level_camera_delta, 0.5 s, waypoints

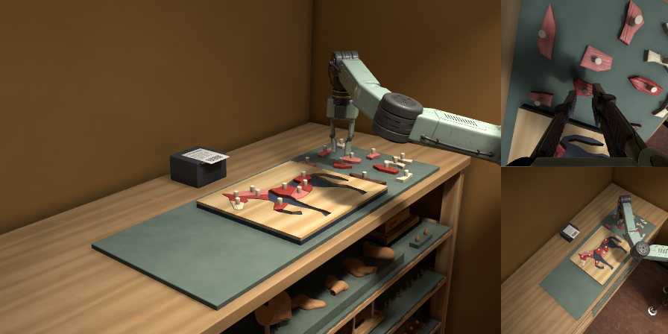R 262 544 1658, 0 100 0, 95 -1 -32, 26. Base. Camera 617, 0 34 94, 100 0 0

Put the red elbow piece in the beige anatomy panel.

R500526500 B500500500
